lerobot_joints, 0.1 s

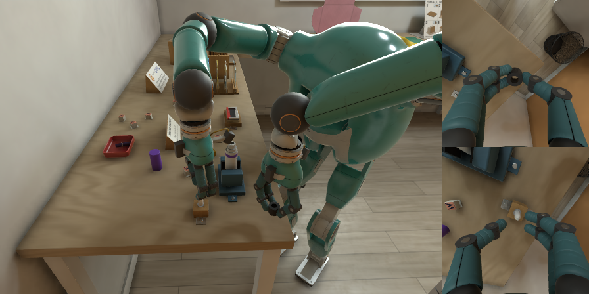R joints 130 40 -96 68 111 -81 -20, 602 -48 84, 0 0 -100, 29 96 0, 28, tips 0 -23 145, 12 23 147, -12 22 147. L joints 146 52 -121 101 -61 60 146, 507 98 58, 0 0 -100, 10 99 0, 14, tips 0 17 145, 12 -13 147, -12 -15 147. Torso joints 368. Base. Camera 867 296 501, -57 -59 -58, -72 69 0
{"right_j1.pos": 130.1, "right_j2.pos": 39.8, "right_j3.pos": -96.2, "right_j4.pos": 68.4, "right_j5.pos": 111.0, "right_j6.pos": -81.4, "right_j7.pos": -20.0, "right_grip.pos": 22, "right_thumb_x.pos": 0.0, "right_thumb_y.pos": -22.9, "right_thumb_z.pos": 145.2, "right_index_x.pos": 11.5, "right_index_y.pos": 22.9, "right_index_z.pos": 146.8, "right_middle_x.pos": -11.5, "right_middle_y.pos": 22.1, "right_middle_z.pos": 147.2, "left_j1.pos": 145.9, "left_j2.pos": 51.6, "left_j3.pos": -120.8, "left_j4.pos": 101.0, "left_j5.pos": -60.8, "left_j6.pos": 59.5, "left_j7.pos": 146.1, "left_grip.pos": 11, "left_thumb_x.pos": 0.0, "left_thumb_y.pos": 17.3, "left_thumb_z.pos": 144.6, "left_index_x.pos": 11.5, "left_index_y.pos": -13.4, "left_index_z.pos": 146.8, "left_middle_x.pos": -11.5, "left_middle_y.pos": -14.7, "left_middle_z.pos": 146.8, "t1.pos": 368.0, "forward.pos": 0.0, "left.pos": 0.0, "turn_left.pos": 0.0}

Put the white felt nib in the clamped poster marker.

{"right_j1.pos": 128.1, "right_j2.pos": 39.8, "right_j3.pos": -96.4, "right_j4.pos": 69.5, "right_j5.pos": 109.5, "right_j6.pos": -79.4, "right_j7.pos": -19.3, "right_grip.pos": 22, "right_thumb_x.pos": 0.0, "right_thumb_y.pos": -23.0, "right_thumb_z.pos": 145.2, "right_index_x.pos": 11.5, "right_index_y.pos": 22.5, "right_index_z.pos": 146.7, "right_middle_x.pos": -11.5, "right_middle_y.pos": 22.2, "right_middle_z.pos": 147.1, "left_j1.pos": 145.9, "left_j2.pos": 51.6, "left_j3.pos": -120.8, "left_j4.pos": 101.1, "left_j5.pos": -60.8, "left_j6.pos": 59.5, "left_j7.pos": 146.1, "left_grip.pos": 0, "left_thumb_x.pos": 0.0, "left_thumb_y.pos": 1.9, "left_thumb_z.pos": 138.3, "left_index_x.pos": 11.5, "left_index_y.pos": -0.4, "left_index_z.pos": 141.0, "left_middle_x.pos": -11.5, "left_middle_y.pos": -1.1, "left_middle_z.pos": 141.8, "t1.pos": 368.0, "forward.pos": 0.0, "left.pos": 0.0, "turn_left.pos": 0.0}
